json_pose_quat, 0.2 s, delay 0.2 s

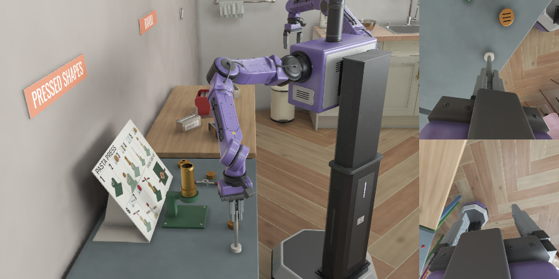R 623 -387 377, 0 0 -100, 0 -100 0, 94. L -169 692 133, 0 0 -100, -40 -92 0, 13. Base. Camera -981 1351 873, 74 -53 -42, -59 -80 -4
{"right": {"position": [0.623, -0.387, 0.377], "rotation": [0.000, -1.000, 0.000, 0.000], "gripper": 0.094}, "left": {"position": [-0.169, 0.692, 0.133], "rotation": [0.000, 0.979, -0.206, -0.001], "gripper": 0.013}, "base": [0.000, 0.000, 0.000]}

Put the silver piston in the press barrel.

{"left": {"position": [-0.167, 0.692, 0.151], "rotation": [0.000, 0.983, -0.184, -0.001], "gripper": 0.000}}
